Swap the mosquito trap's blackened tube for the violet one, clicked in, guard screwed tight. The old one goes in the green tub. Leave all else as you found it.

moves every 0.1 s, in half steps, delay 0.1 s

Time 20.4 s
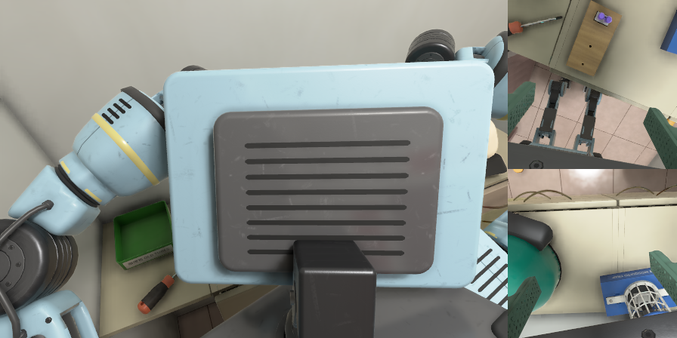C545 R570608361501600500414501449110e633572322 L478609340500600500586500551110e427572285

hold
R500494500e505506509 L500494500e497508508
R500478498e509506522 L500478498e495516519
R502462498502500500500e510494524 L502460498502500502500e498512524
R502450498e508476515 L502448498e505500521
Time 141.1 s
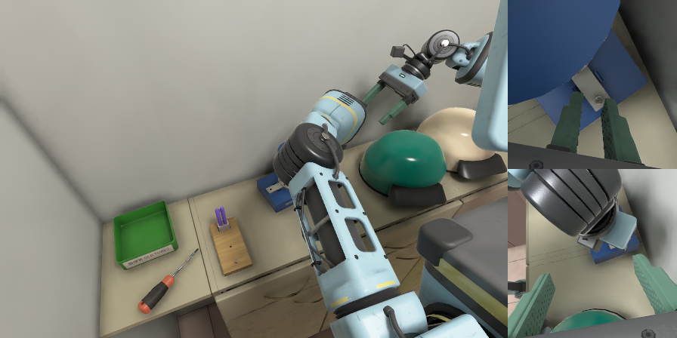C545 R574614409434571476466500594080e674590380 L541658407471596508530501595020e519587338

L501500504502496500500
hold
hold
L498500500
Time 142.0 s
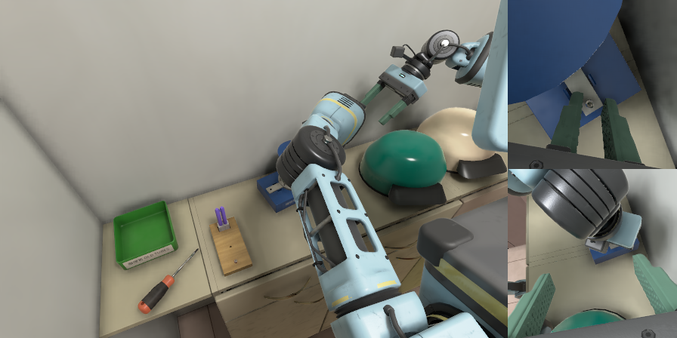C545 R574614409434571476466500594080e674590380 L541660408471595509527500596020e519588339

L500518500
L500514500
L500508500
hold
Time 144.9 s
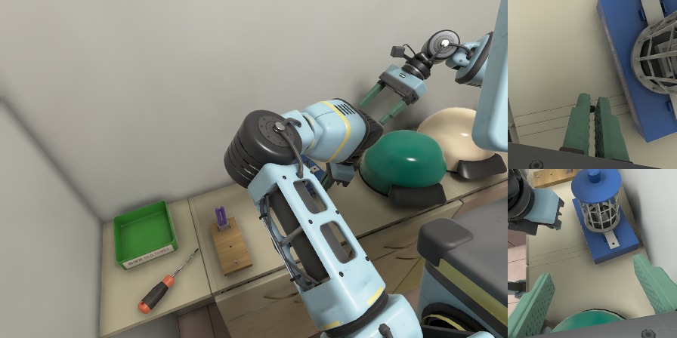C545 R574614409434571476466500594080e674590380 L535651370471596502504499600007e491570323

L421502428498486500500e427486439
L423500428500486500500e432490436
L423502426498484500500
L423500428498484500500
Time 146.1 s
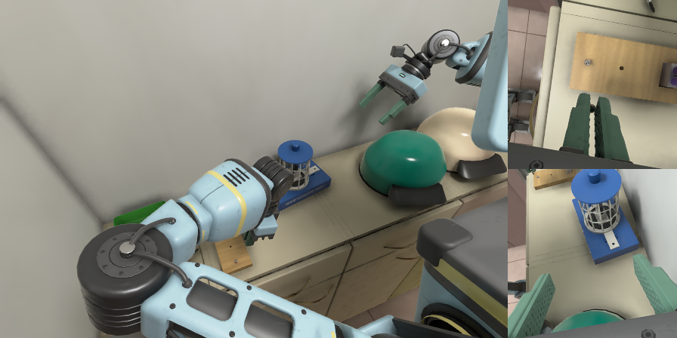C545 R574614409434571476466500594080e674590380 L482657339472596492470500595007e456581282

L447546524500492502500e495538505
L469546513500496502500
L489526506502498502500
L500510502
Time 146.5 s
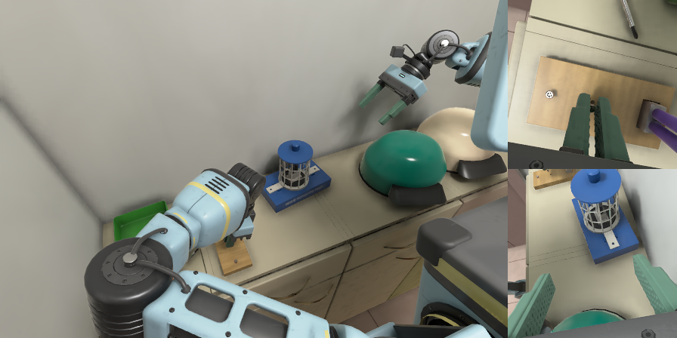C545 R574614409434571476466500594080e674590380 L472666343472595490465500594007e456587283

L502500500
hold
L500500500
hold
L502504500
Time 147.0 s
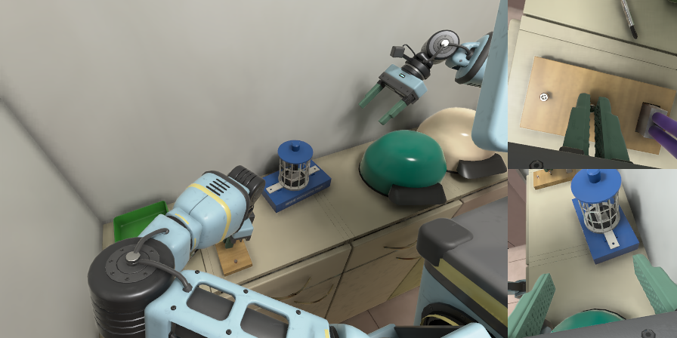C545 R574614409434571476466500594080e674590380 L472667343471595490464499593007e456587283

L502508500
L500510500
L500510500
L500508500
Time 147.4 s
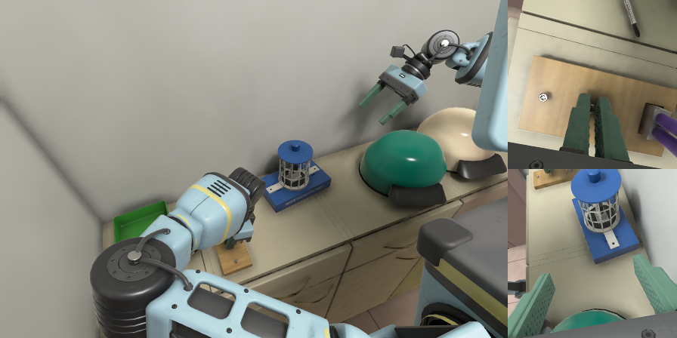C545 R574614409434571476466500594080e674590380 L472669343471595490464499593007e456588284

L500506502
L500504502
L500502500
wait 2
L500502500500500502513
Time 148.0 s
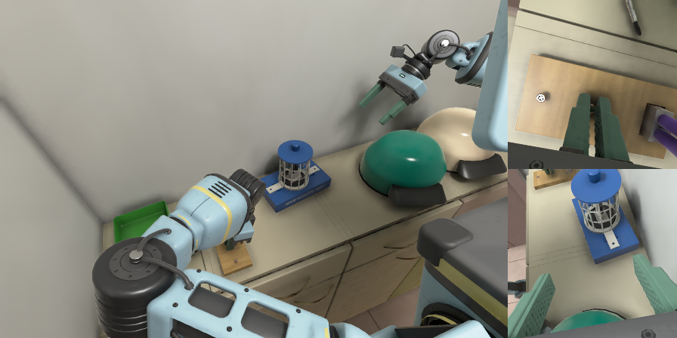C545 R574614409434571476466500594080e674590380 L472669343471595490464499593007e456589284

hold
L500502500500500500500
hold
hold
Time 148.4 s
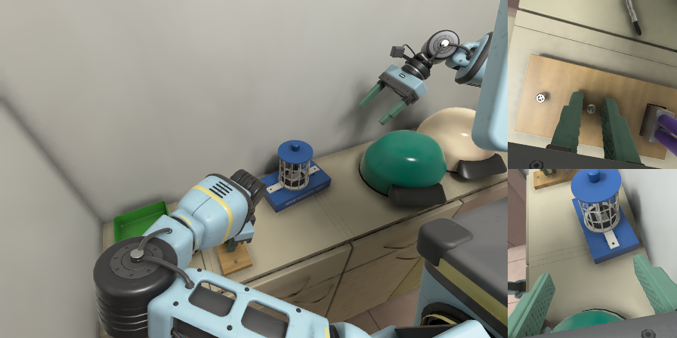C545 R574614409434571476466500594080e674590380 L472670343471595490464499593020e456589284

hold
L500492500
L500482500500502500520
L504468503498508498500
L507458507496518497500
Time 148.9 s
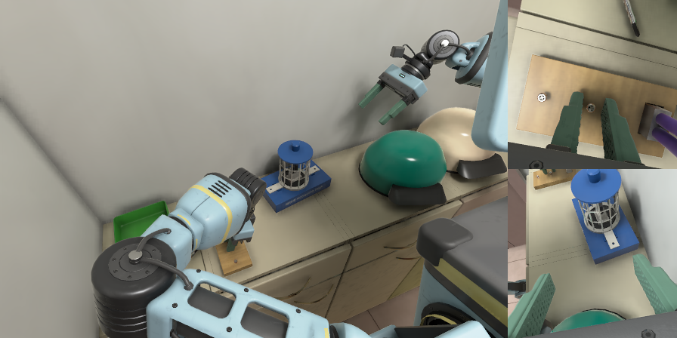C545 R574614409434571476466500594080e674590380 L472667343471595490466499594029e456588283

L517454519491542494500
L528458529483566491500e512472522
L534456538479586490500
L538456541479598490500
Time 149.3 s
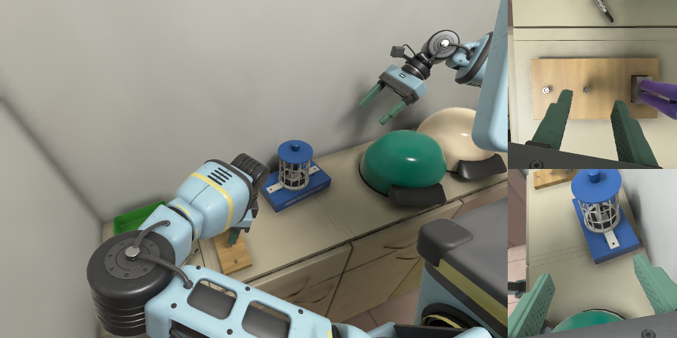C545 R574614409434571476466500594080e674590380 L477657348472596493504509600040e458582287

L539456543477602490500
L537458543477604490500e521474532
L539458543479604492500
L539456543483604493500
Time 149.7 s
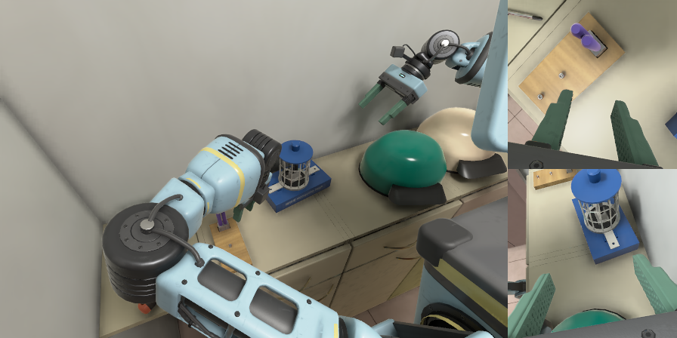C545 R574614409434571476466500594080e674590380 L484649356475597497566520572040e461579292

L539458543483604495500
L539458543482604497500e523482530
L539458543482606499500e527476531
L539456543484606499500e526482529
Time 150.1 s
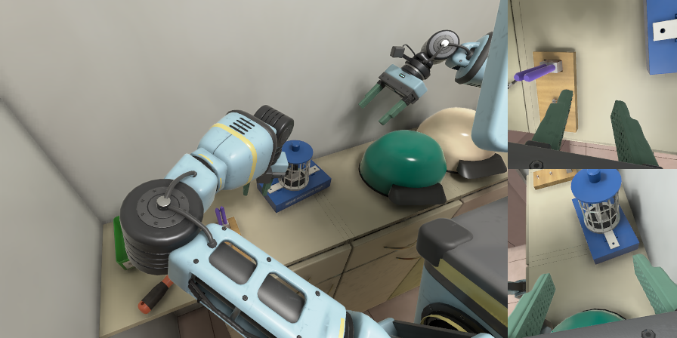C545 R574614409434571476466500594080e674590380 L494638367479598502597521491040e467574301

L539456543486606500500e525490531
L539458543486606502500e527490531
L539458543487606504500e531488534
L539456543489606504500e532484530
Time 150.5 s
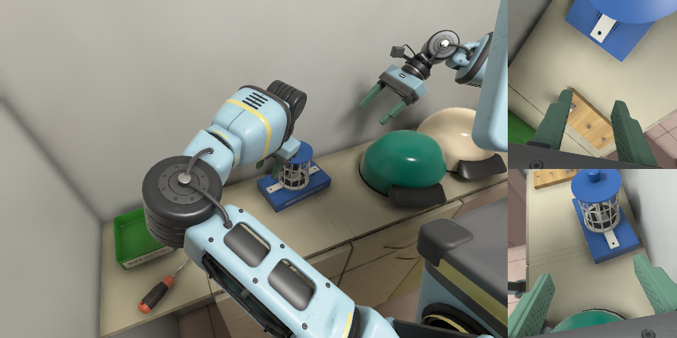C545 R574614409434571476466500594080e674590380 L503629377482598507559517421040e473571307

L539462543489606506500
L541462545491606507500
L543476548490606509500
L544482550492604509500e540500537
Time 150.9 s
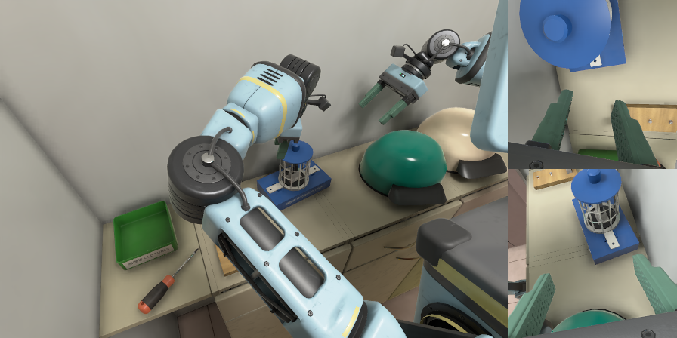C545 R574614409434571476466500594080e674590380 L512620387486598512483510402040e480571315

L546490550492604511500e543498534
L543500546494596511500e539506533
L529524531497564508500
L512540514499530504500
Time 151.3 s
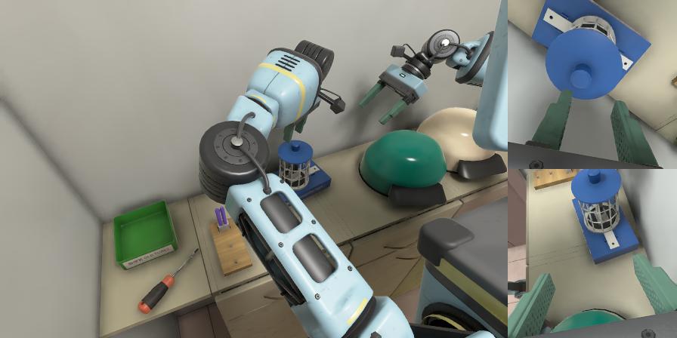C545 R574614409434571476466500594080e674590380 L522619397489598516422501438040e488572322

L503526505
L500510500500502500500
hold
hold
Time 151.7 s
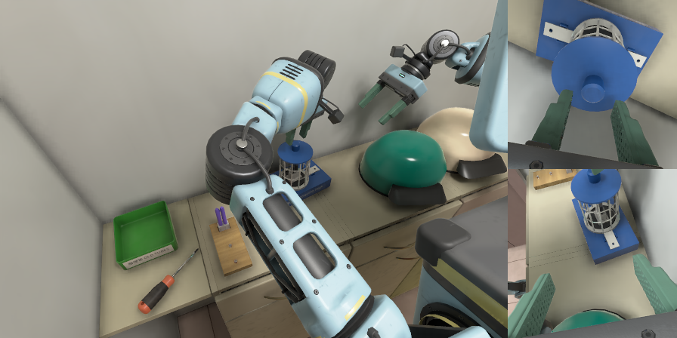C545 R574614409434571476466500594080e674590380 L522624398489598517417500444040e488574323

L500510502
L500520502
L500526500
L500528500
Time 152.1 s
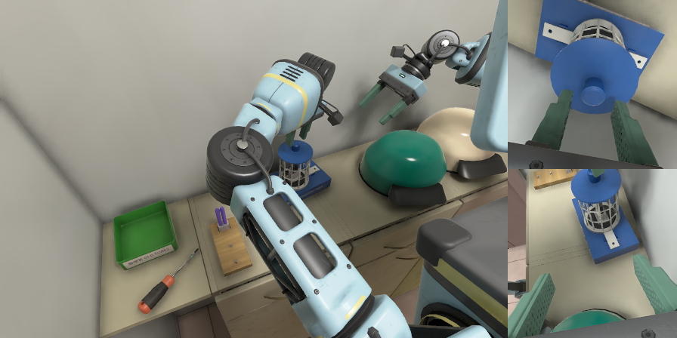C545 R574614409434571476466500594080e674590380 L523626398489598517417500444040e488575323

L500524502
L500516500
L500506500
hold
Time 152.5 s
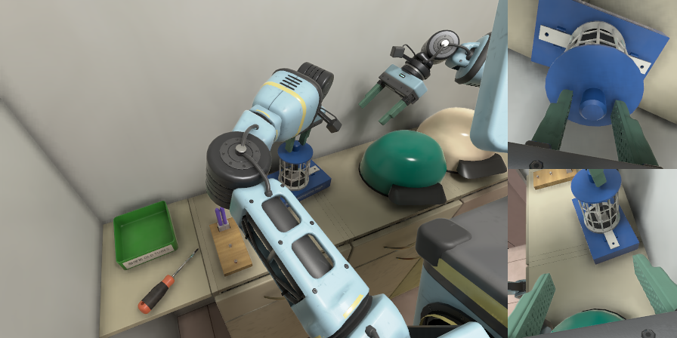C545 R574614409434571476466500594080e674590380 L523631398489598517417500444040e487578323

L500500500500500500460
hold
hold
hold
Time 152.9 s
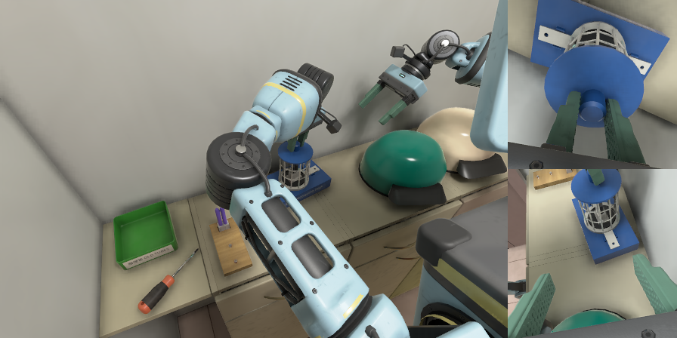C545 R574614409434571476466500594080e674590380 L523631398489598517417500444024e487578323

hold
hold
L500484500
L500462500e507478497
L500432500e511462494
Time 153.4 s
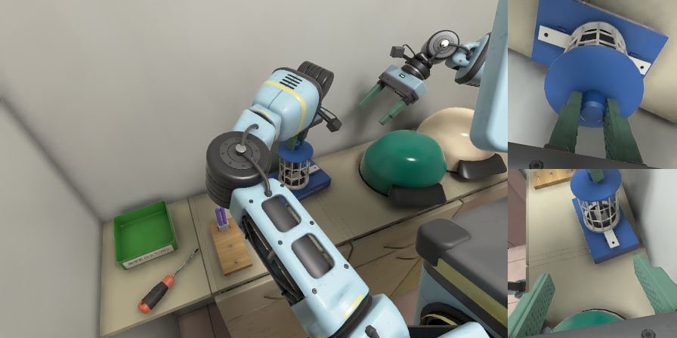C545 R574614409434571476466500594080e674590380 L523628398489598517417500444023e488576323

L500412498e515458494
L502402498e519458495
L503402496e519458493
L503416482500502500500e508462487
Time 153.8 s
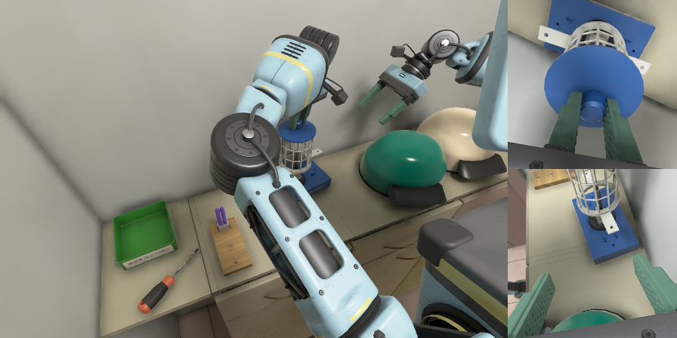C545 R574614409434571476466500594080e674590380 L523610398489598517417500444023e491569322

L508428467500506500500e496466477
L511452445500508500500e479472470
L514478431500510500500e463486465
L514512429500512500500e453502464
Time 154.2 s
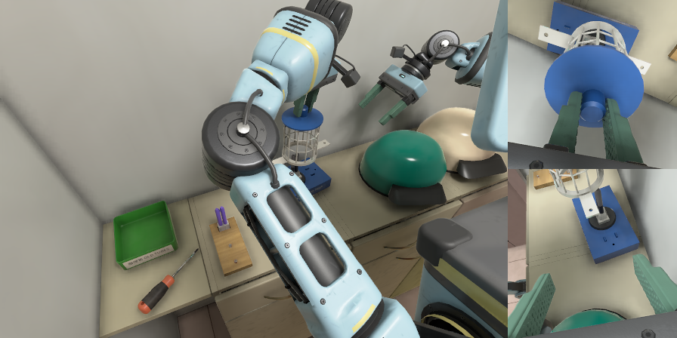C545 R574614409433571476466499594080e674590380 L525596387490598518414500449023e487561315

L513552435498512500500e452518470
L511576445498514500500e455528476
L510586453498514500500e461534481
L509596457498512500500e467540488
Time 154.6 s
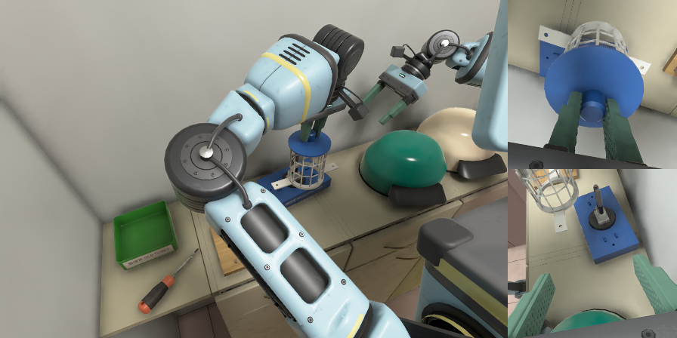C545 R574614409434571476466500594080e674590380 L527608376491598518410500457023e480564311

L508594463500510498500e471542491
L507592471500510498500e477540494
L506594475500508500500e482542499
L505572485500504500500e489534502
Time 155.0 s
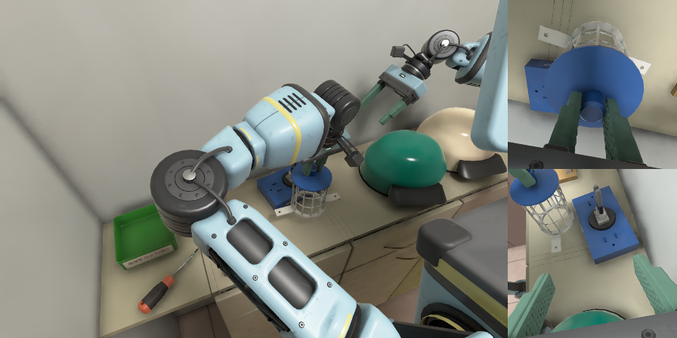C545 R574614409434571476466500594080e674590380 L529632367493598519406500465023e472575308

L503544492500502500500e496516501
L501524496e498510502
L500506498
hold
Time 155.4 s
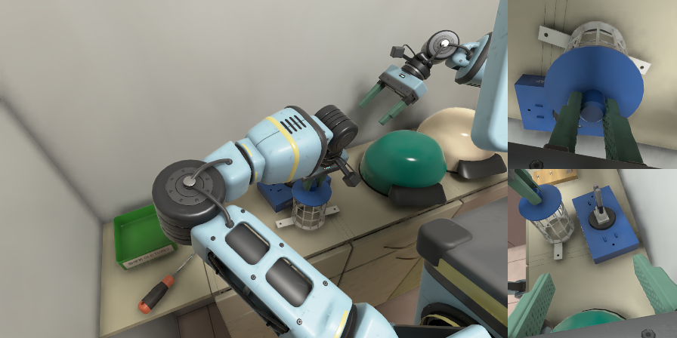C545 R574614409434571476466500594080e674590380 L530638366494598519406500465023e472578309

hold
L500504500
L500508500
L500512500
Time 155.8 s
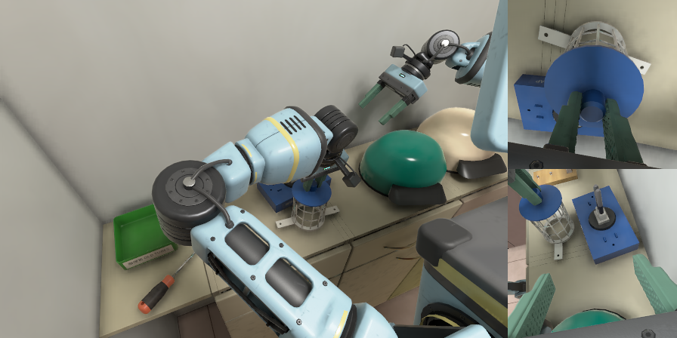C545 R574614409434571476466500594080e674590380 L530639366494598519406500465023e472579309

L500512500
L500510500
L500508500
hold
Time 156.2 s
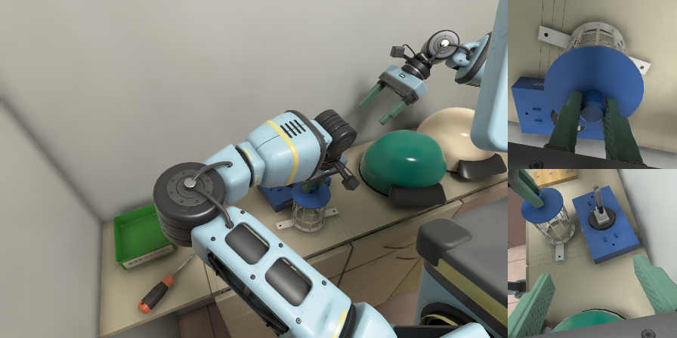C545 R574614409434571476466500594080e674590380 L530641366493598519406500465023e471579309

L500502500500500500518
hold
hold
hold
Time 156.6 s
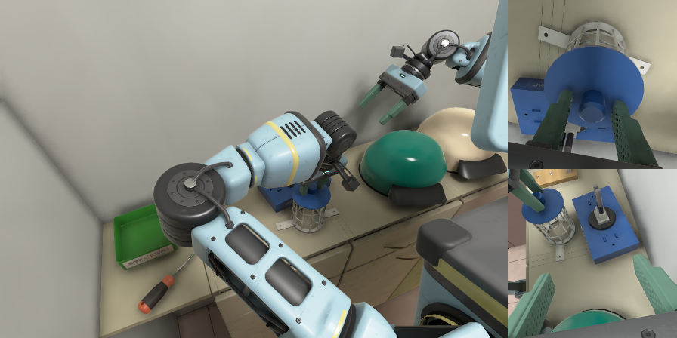C545 R574614409434571476466500594080e674590380 L530641366493598519406500465041e471580309

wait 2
R486510498500504500500 L500496500
R471522493500510498500 L500490500
R449540487500516498500 L498476500
R430554484500522498500 L498464502500494498496
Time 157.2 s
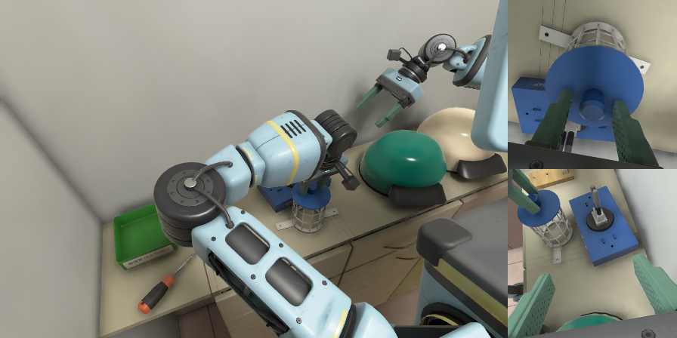C545 R570617408433571480471500596080e672591380 L530640366493598519406500465041e471579309

R420562482500526498500 L498464514502478490500
R420560482502526500500 L495470528501462482500
R420562482502526500500 L493482543500440474500e500500500
R420562482500528500500 L491492553497424467500e501506504
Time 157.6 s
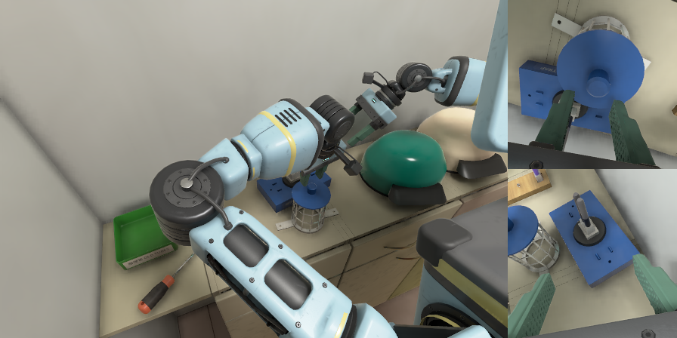C545 R552631404431572494490499599080e662592382 L529632370499598519416510446037e472578308

R422560483500526500500 L488496557496416465500e503514509
R424564481500524502500 L488498559492414462500e504518511
R432564484502524502500 L490494559488414462500e508514513
R443568486500520502500 L490496557486418463500e511516518
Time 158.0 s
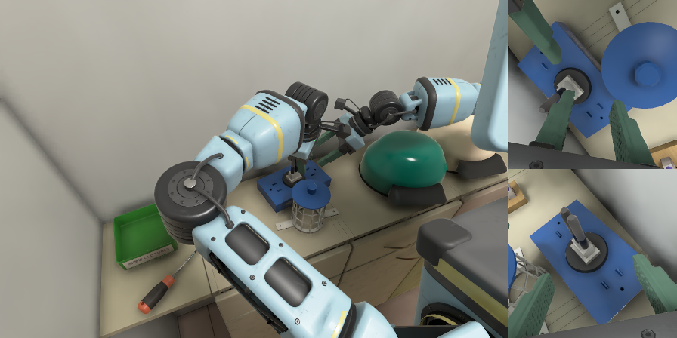C545 R535645400431572508509498600080e646592382 L526631383515597518470522407037e473581311

R457566491500516502500 L491502553483424467500e513514518
R469554493502512502500 L490504549483432471500
R481532495 L493516539484446477500
R490512498500504500500 L495520530487458482500
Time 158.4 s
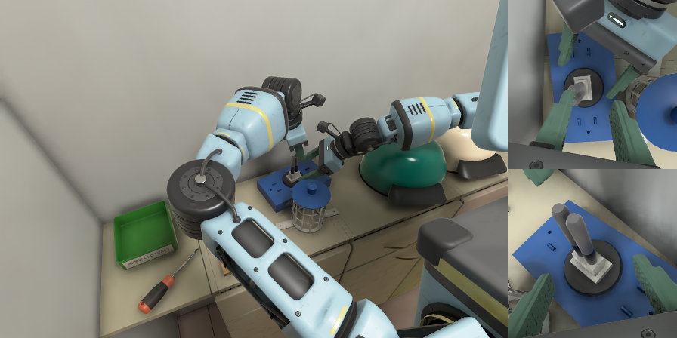C545 R527657398431571516520498598080e638596381 L525631393527595517523511403037e475583314

L497510520492472488500
L498502512495484493500
L499498504499492496500
L500500500
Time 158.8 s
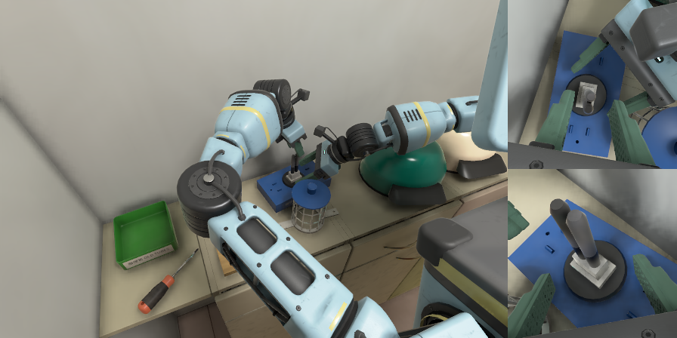C545 R526658398431570517521498598080e637597381 L524634398533593517546500411037e477586317

hold
hold
R500504500 L500514500
R500508500 L500532502500500502500
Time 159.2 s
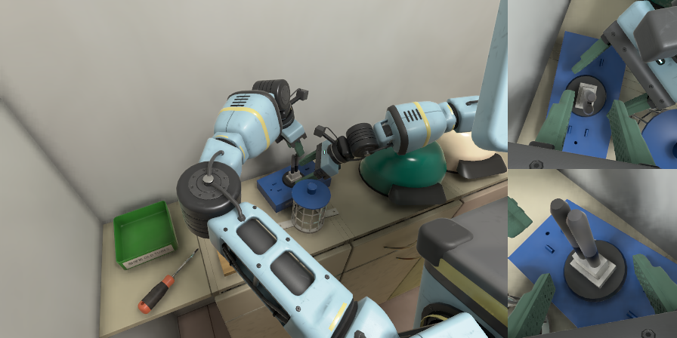C545 R526658398431571517521498598080e637597381 L524634398534593518547500412037e477586316

R498518500 L498552502
R498522500 L500564500e498524502
R500524500 L498572500e498526502
R500522500 L498568500
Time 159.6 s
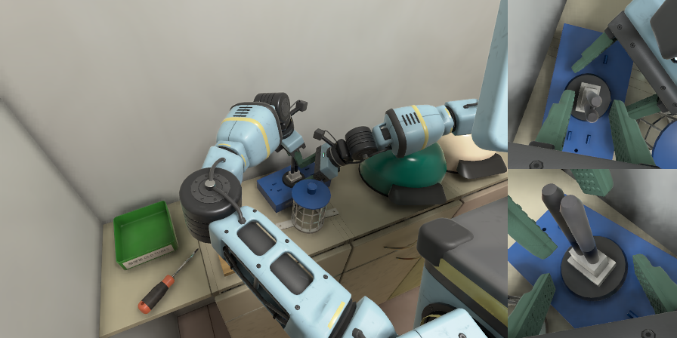C545 R525662398431571517521498598080e636600381 L524646398533593517547500412037e476592317

R500520500e494506499 L500558500
R500522500 L500542500
R502526500 L500526502
R504528501499500496500
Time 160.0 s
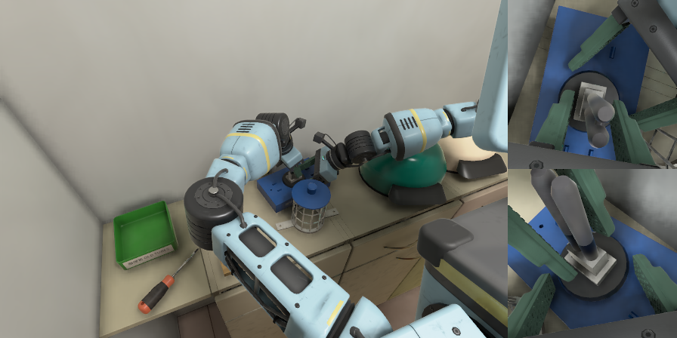C545 R525664398430569517521498598080e636600381 L524658398533593518547500412037e476597317

L500502502
L498500502500500500493
hold
L499498504500500500493
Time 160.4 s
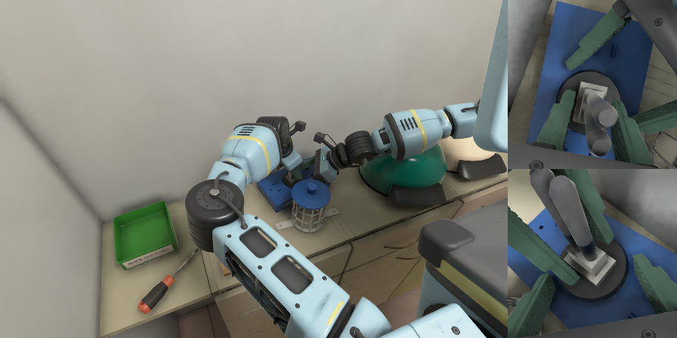C545 R525664398429569517521498598080e636601381 L524658398533593518547500412030e476598317

L499498504
L500498502500500500493
L498500502
L500500502500500500493
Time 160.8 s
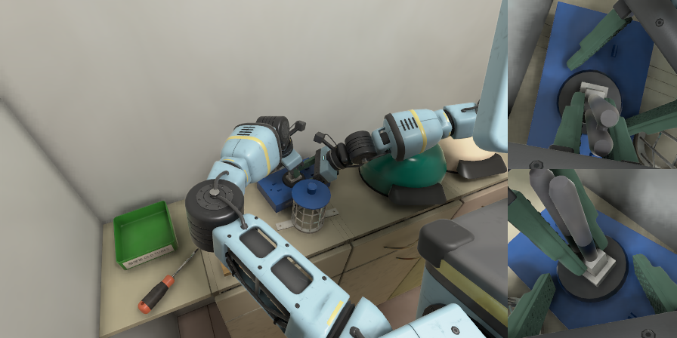C545 R525664398429568517521498598080e636601381 L524658398533593518547500412017e476598317

hold
L500500502500500500494
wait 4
L498496502
L500490502
L500482502
